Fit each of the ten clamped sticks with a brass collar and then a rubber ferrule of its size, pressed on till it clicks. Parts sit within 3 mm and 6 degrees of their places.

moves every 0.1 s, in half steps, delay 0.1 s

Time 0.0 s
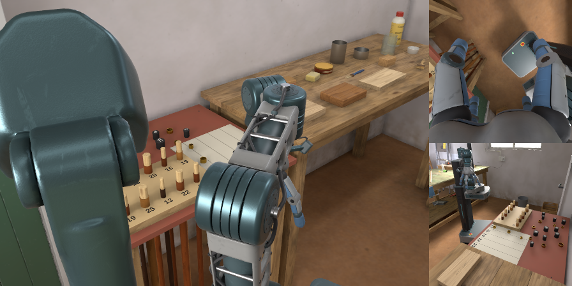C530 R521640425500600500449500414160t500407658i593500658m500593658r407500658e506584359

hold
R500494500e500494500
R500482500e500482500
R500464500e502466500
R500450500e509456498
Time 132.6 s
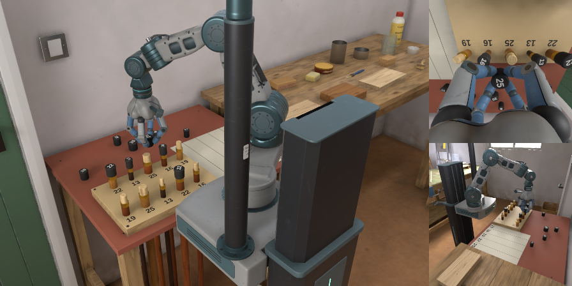C530 R439668542500600500401500511027t500476656i522500657m500523657r476500657e503572524

R497506469t500517492i472500484m500471484r526500485
R499506485t500513494i478500488m500477488r520500489
R501506496
hold
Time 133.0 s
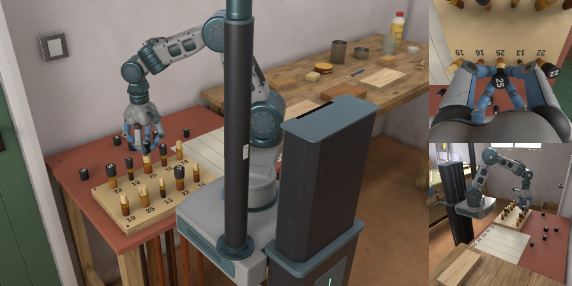C530 R439669536500600500401500510028t500476656i523500657m500523657r476500657e502572523

hold
hold
R500504500
R500508500501500502500
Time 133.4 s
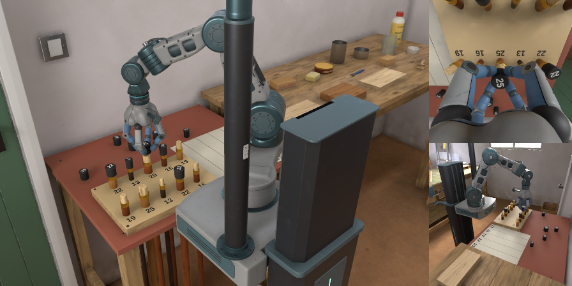C530 R439669536500600500401500510028t500476656i523500657m500523657r476500656e502572523

R500514500
R500516500
R500524500
R500530500t500514494i476500488m501475487r522500489
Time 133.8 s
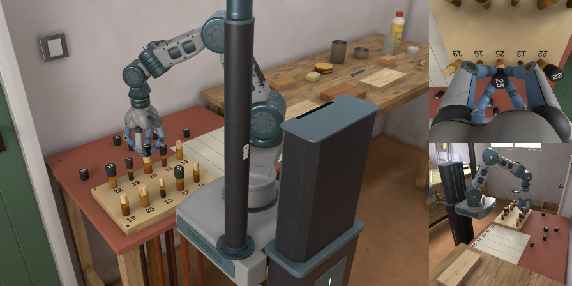C530 R439673536499600500401499510028t500476656i523500657m500523657r476500656e501573523

R500528500i478500489m501477488r521500490
R500522500m501477488
R500516500i477500488m501477488r521500489
R500510500
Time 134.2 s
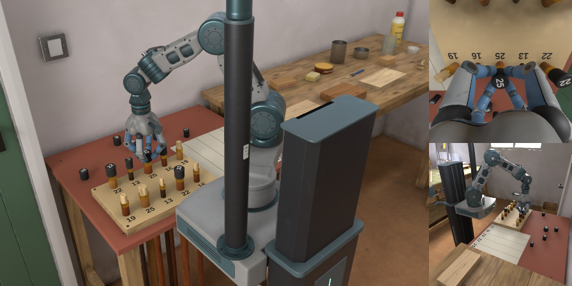C530 R439677536499600500401499510028t500476656i523500657m500523657r476500656e499574523

R500502502t500516493i474500486m501474486r524500487
R500496500t500518492i471500484m501471483r527500485
R500496500t500520491i469500482m501468481r529500483
Rt500517492i472500484m501471483r526500485
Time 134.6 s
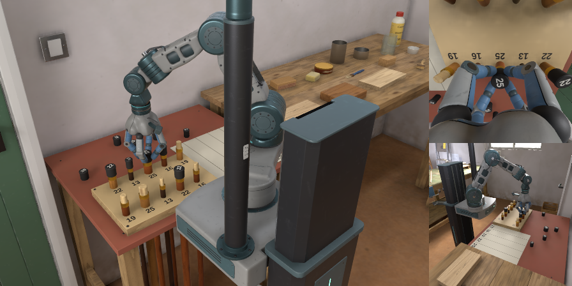C530 R439677536499600500401499510027t500476656i523500657m500523657r476500656e499574523

Rt500518491i470500483m501470482r528500484
R500496502t500519490i469500481m501468480r529500482
hold
Rt500510496i483500492m500483492r516500493
R500498500t500500501i500500501m500501500r499500500
Rt500498500i502500500m500502500r498500500
R500494502t500496500i504500500m500504500r496500500
R500480502t500491499i510500499m500510499r492500500
R500458502t500490500i511500499m500510500r491500500
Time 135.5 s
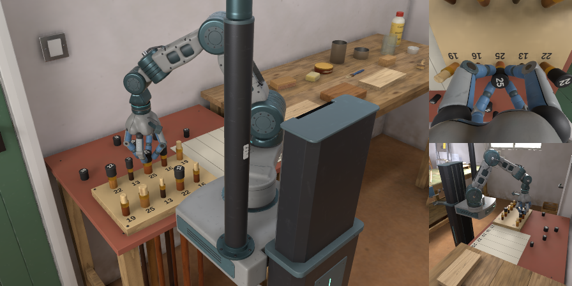C530 R439676536499600500401499510035t500472657i527500658m500526658r472500657e500573523

R490444514t500494500m500507500r495500500
R472442539i503500500
R456460564t500501500
R446486580r500500501e450530536
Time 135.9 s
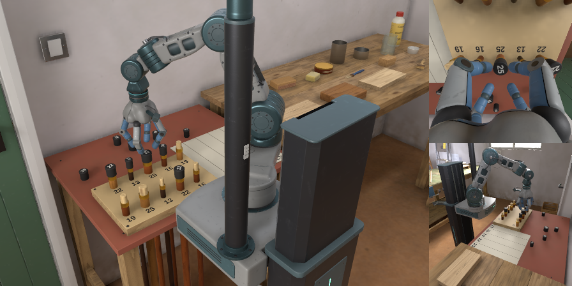C530 R436666540499600500401498510051t500464657i536500657m500534657r466500657e501572524

R441510585i499500500
R442524587
R440532587
R441536585
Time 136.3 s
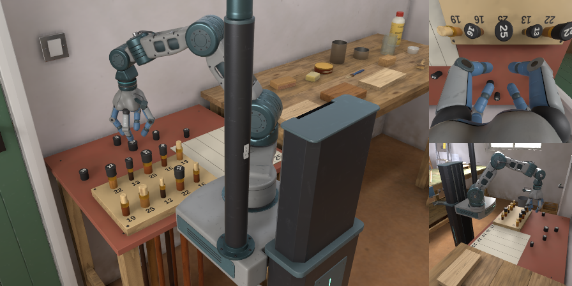C530 R425666557499600500401499510050t500465657i535500657m500535657r466500658e489579532

R443540583
R444544581502500500500
R444548579
R444550579
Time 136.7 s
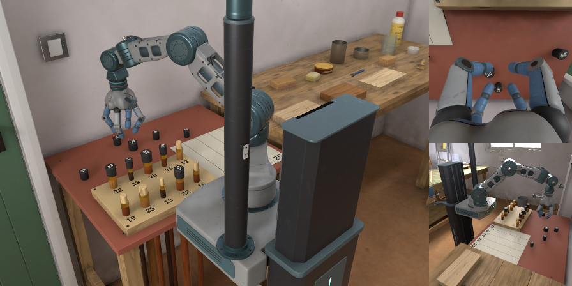C530 R413674574500600500401500511050t500465657i535500657m500535657r466500658e475589542

R449548574
R456544564502500500500
R466538547e455560524
R476530531e472544514
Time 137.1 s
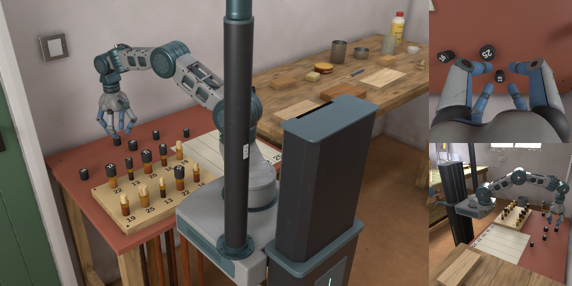C530 R402684590500600499401501510050t500465657i535500657m500535657r466500658e460606551

R488520518e486526507
R492510508
hold
hold
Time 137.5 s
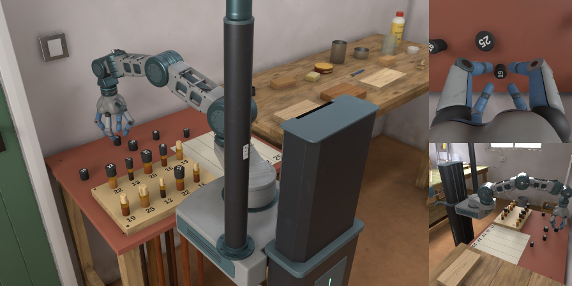C530 R400688594500600500401500510050t500465657i535500657m500535657r466500658e457609552

R500502500500500500500
hold
R500500500
R500502498t500504500i496500500m500495500r506500499
R503518497
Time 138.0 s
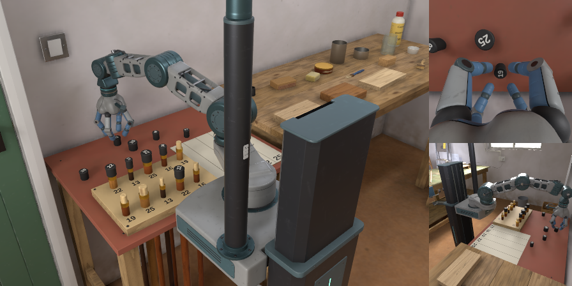C530 R400688594500600500401500510050t500466657i535500657m500535657r466500658e457610553

R503536497m500495500r505500500
R502538499t500504500i496500500m500495500r504500500
R500528500i496500500m500495500r504500500
R500516500t500504500i496500500m500495500r505500500
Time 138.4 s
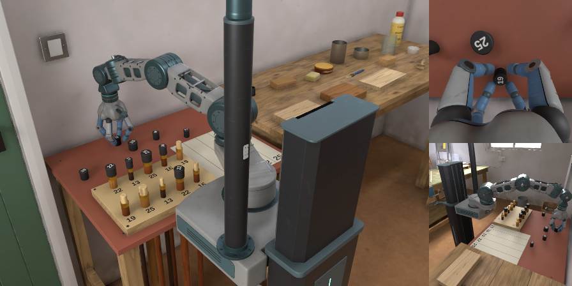C530 R400694593500600500401500510038t500471657i530500657m500528657r472500657e457611553

Rt500504500i496500500m500495500r504500500
Ri496500500m500495500r504500500
Rt500504500i496500500m500495500r505500500
Rt500504500i496500500m500495500
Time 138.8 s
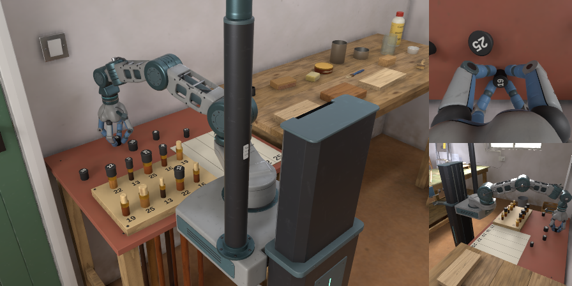C530 R400696593500600500401500510027t500476657i525500657m500522658r478500657e457612553

R502496500i496500500m500495500r505500500
R505478497t500499501i499500501m500500499r499500500
R512460493t500507497i489500495m500487494r512500494
R536446478t500515492i477500487m500476486r524500486
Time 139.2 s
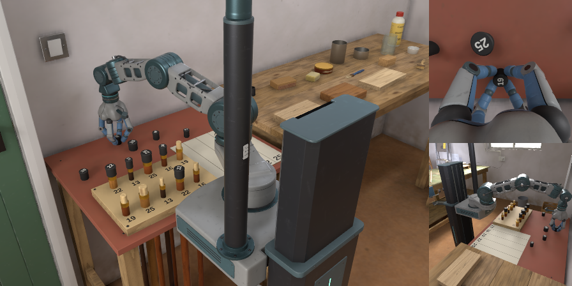C530 R401692593500600500401500510024t500477658i523500658m500520657r479500658e459609552

R562442465t500521488i469500481m500468480r532500480
R580446455
R586454450i471500482e589432470
R589462447
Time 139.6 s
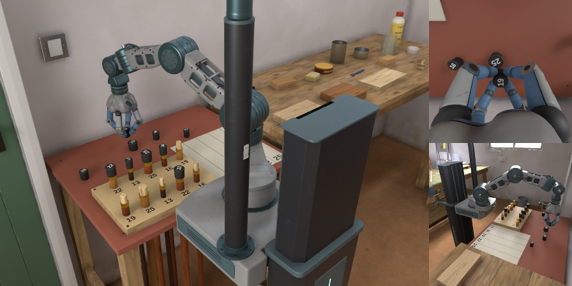C530 R415681584499600501401499511021t500479656i521500657m500519657r481500657e474594547

R591466447
R591468447
R591472447
R593474446
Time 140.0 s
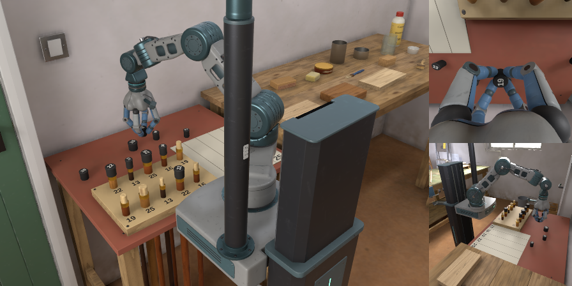C530 R432675575499600501401499511021t500479656i521500657m500519657r481500657e488585541

R593476446
R593478446
R591480447
R579486455
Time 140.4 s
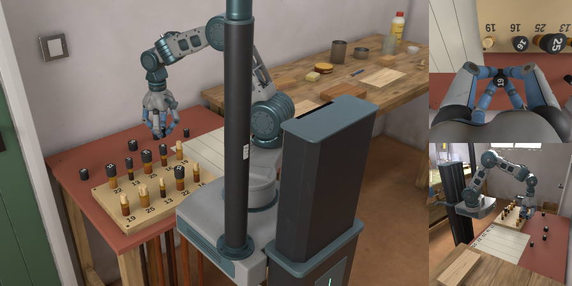C530 R453670563499600501401499510021t500479656i521500657m500519657r481500657e510573530

R562492463
R543498475
R526500484
R512502493t500513493i478500487m500476486r523500487
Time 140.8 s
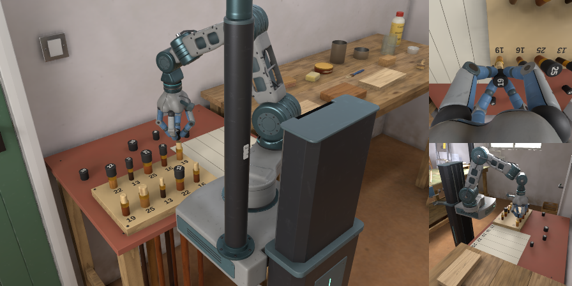C530 R462669557499600501401499510021t500479656i521500657m500519657r481500657e518570525

R505502497t500512494i480500488m500478487r522500488
Ri480500489
hold
R500500500
hold
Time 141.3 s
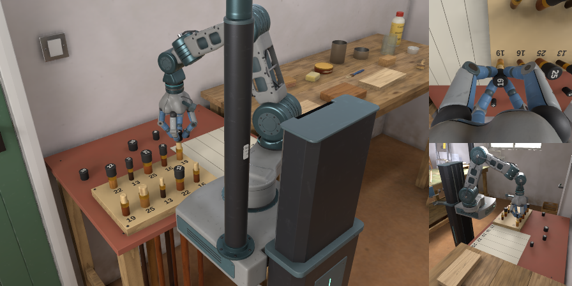C530 R464669556500600500401500510022t500478656i521500656m500519657r481500657e519569525

hold
R500506502
R500512502
R501514502500500502500
R502516500
